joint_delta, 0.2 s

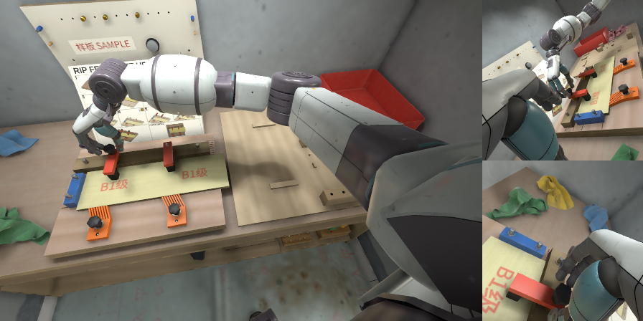R joints 83 20 -75 86 71 -58 -4, 729 146 131, -1 0 -100, 42 91 0, 45, tips 21 26 153, 34 91 154, 9 91 154. L joints 84 77 -74 79 144 -74 -87, 636 511 241, 9 -33 -94, -22 91 -35, 119, tips 21 14 152, 30 -130 154, 6 -130 154. Torso joints 528. Base. Head -27 54. Camera 143 -34 654, 53 -27 -81, -46 -89 0

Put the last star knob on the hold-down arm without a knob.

R508502506507505489504499t500500500i500500500m500499500 L500500500500500500500500i500500500m500500500 E500500
